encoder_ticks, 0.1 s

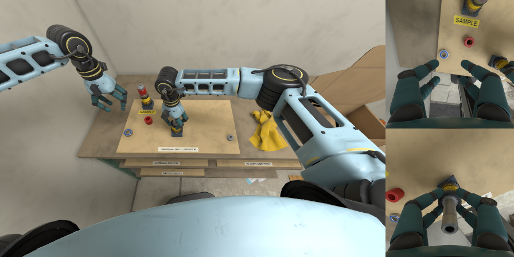R joints 85 12 -94 85 -95 84 22, 459 18 107, 0 0 -100, -62 -78 0, 19, tips 19 -17 130, 19 18 130, -19 19 130, -19 -19 130. L joints 106 49 -104 94 -80 87 -47, 509 238 205, 0 0 -100, 0 -100 0, 39, tips 18 28 131, 19 -27 131, -19 -27 131, -19 27 131. Torso joints 681. Base. Camera 123 -9 586, 52 -8 -85, -15 -99 0
3013,2184,974,3017,969,3001,2297,19,19,-17,130,19,18,130,-19,19,130,-19,-19,130,3254,2605,862,3114,1140,3041,1516,39,18,28,131,19,-27,131,-19,-27,131,-19,27,131,681,0,0,2048

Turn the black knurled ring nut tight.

3017,2179,969,3012,974,3004,2616,4,18,-2,123,19,-7,118,-19,-7,118,-19,7,118,3253,2606,861,3116,1139,3040,1516,38,18,27,131,19,-27,131,-19,-27,131,-19,27,131,682,0,0,2048
